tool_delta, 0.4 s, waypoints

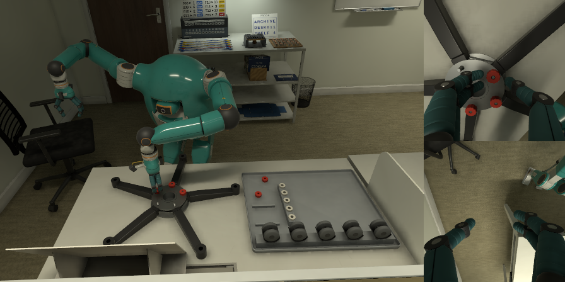R -728 680 1271, 0 100 -1, 100 0 4, 67, tips 0 -43 145, 12 41 147, -12 42 147. L -252 794 852, -1 100 -1, -37 0 93, 36, tips 0 27 146, 12 -26 146, -12 -26 147. Base. Camera 872, -2 56 83, 100 3 0

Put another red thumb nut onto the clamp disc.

R500500501500500500501t500500500i500499500m500500500 L500500488500500500501t500500500i500500500m500500500 B500500500
